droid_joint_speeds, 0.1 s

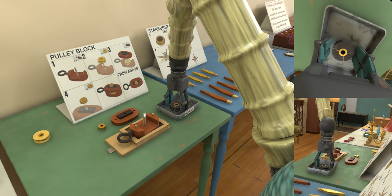R joints 147 0 -51 118 -145 46 -145, 494 -592 21, -1 0 -100, -95 30 1, 70. Torso joints 393. Camera 255 269 569, 35 -79 -50, -92 -40 -1

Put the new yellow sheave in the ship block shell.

[0.12, -0.13, -0.13, -0.05, -0.11, 0.25, 0.06, 0.38, 0.000]
